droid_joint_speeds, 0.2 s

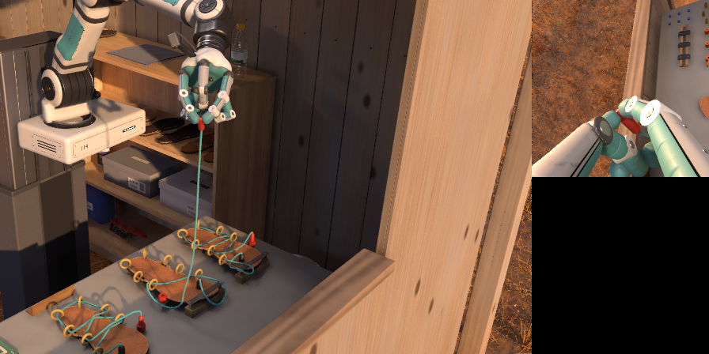R joints 12 26 70 -50 53 -108, 744 -299 547, 40 -71 -58, -22 53 -82, 37, tips 0 26 108, 10 -2 148, 16 22 108, -16 21 108, -8 -2 147. Torso joints 766. Base. Camera 1420 -1240 975, -44 79 -43, 85 51 7

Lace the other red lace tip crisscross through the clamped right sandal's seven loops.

[-0.01, 0.28, -0.03, 0.26, 0.23, 0.22, 0.77, 0.000, 0.000, 0.000, 0.000, 0.000, 0.000, 0.000, 0.000, 0.000, 0.000, 0.000, 0.000, 0.000, 0.000, 0.000, 0.000, 0.000, 0.000, 0.00]
